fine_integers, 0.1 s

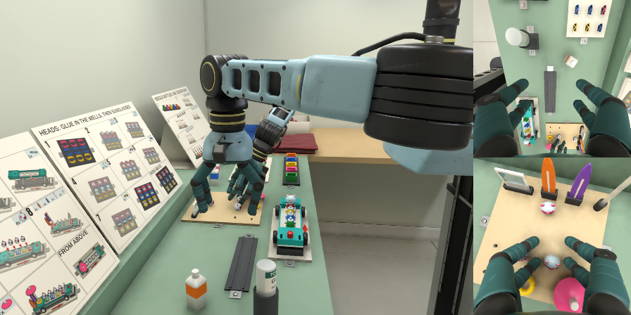R 516 -174 35, 45 13 -88, 27 -96 0, 36, tips 19 -26 131, 19 26 131, -19 26 131, -19 -26 131. L 453 258 202, 0 0 -100, 100 2 0, 69, tips 19 43 131, 19 -43 131, -19 -43 131, -19 43 131. Base. Camera 345 814 450, 16 -95 -28, -99 -16 -1
51572,-17377,3495,-29595,-3994,-7312,3634,1878,-2630,13122,1857,2624,13109,-1857,2617,13101,-1857,-2613,13083,45290,25804,20173,21999,22410,-33,6936,1859,4296,13079,1857,-4261,13088,-1857,-4279,13079,-1857,4293,13102,0,0,0

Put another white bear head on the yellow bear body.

51583,-17386,3499,-29595,-3994,-7321,2651,1878,-2130,13122,1857,2124,13109,-1857,2117,13101,-1857,-2213,13083,45294,25797,20171,22003,22417,-24,6951,1859,4294,13083,1857,-4241,13090,-1857,-4298,13074,-1857,4323,13102,-1,8,2
